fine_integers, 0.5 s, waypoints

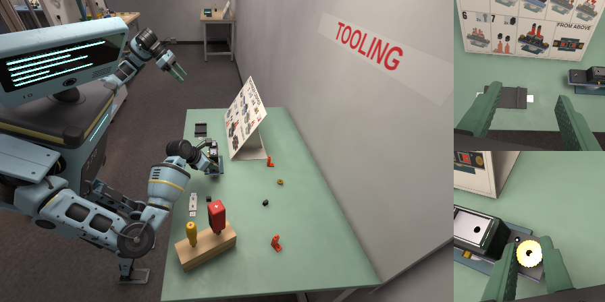R 563 -6 940, 57 35 -74, 52 -85 0, 24. L 427 350 1186, 64 -10 -76, -15 -99 0, 58. Base. Camera 569 -654 1590, 6 75 -66, 100 -7 1
56257,-564,93956,-26624,-7454,-10210,2444,42675,34996,118600,28887,-2094,10714,5782,0,0,0

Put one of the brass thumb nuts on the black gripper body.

56055,-911,94008,-26620,-7447,-10221,27,42653,34993,118613,28887,-2095,10719,5782,11,-9,-1
